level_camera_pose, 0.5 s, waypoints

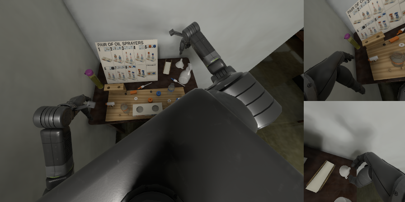R 218 522 659, 0 100 -1, 26 1 97, 28, tips 16 26 124, 23 69 125, 6 69 124, -10 40 65, -21 39 59. L -330 505 195, 0 100 0, 36 0 -93, 96, tips 15 12 123, 21 -106 124, 4 -106 125, -13 -107 122, -28 -104 102. Base. Head -36 64. Camera 1452, 0 90 43, 100 0 0
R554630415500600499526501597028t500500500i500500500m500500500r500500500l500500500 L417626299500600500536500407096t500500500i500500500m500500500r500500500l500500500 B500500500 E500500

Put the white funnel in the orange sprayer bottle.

R562648425500600500564500577034t500496501i500502500m500502501r501500501l501500501 E501500
